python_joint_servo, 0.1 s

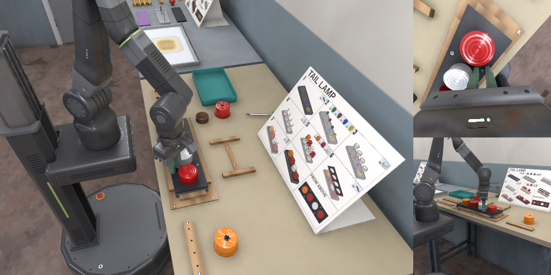R joints 38 27 112 1 42 -167, 295 -268 48, 1 0 -100, -78 -62 -1, 15. Torso joints 446. Base. Camera 236 -892 760, 18 70 -69, 97 -25 0
arm.servo_j([0.672, 0.463, 1.950, 0.010, 0.726, -2.920])
arm.gripper.move(0.015)
torso.move(0.446)
base.move(0.000, 0.000, 0.000)

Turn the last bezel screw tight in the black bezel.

arm.gripper.move(0.002)
